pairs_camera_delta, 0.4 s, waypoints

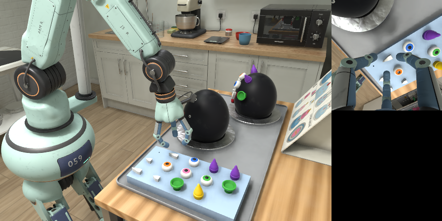R 30 93 811, 19 85 48, -2 50 -87, 48, tips 0 -32 147, 28 16 147, -28 16 146. Base. Camera 561, -4 -88 -47

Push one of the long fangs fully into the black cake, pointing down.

position x=+2 y=+16 z=-7 rotation rx=-1.8 ry=-4.8 rz=+7.5 grip=+1 index index_x=+0 index_y=+0 index_z=+0 middle middle_x=-1 middle_y=+0 middle_z=+0
